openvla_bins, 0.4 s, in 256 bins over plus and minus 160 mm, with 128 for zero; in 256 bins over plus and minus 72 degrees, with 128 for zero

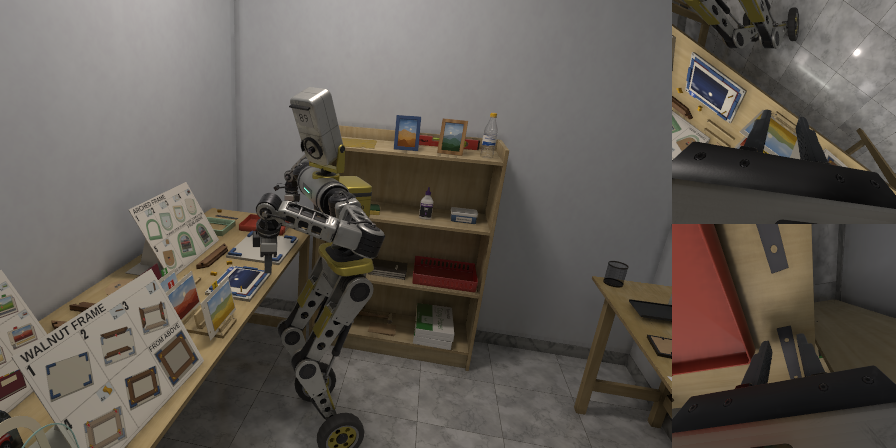R -238 -50 2464, -6 94 34, 12 -34 93, 36. L -204 121 1411, -10 81 58, 12 58 -80, 36. Base. Camera 846, 6 -94 -34

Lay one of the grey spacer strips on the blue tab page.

128 131 130 128 128 128 83 128 128 128 128 128 128 83 128 128 128
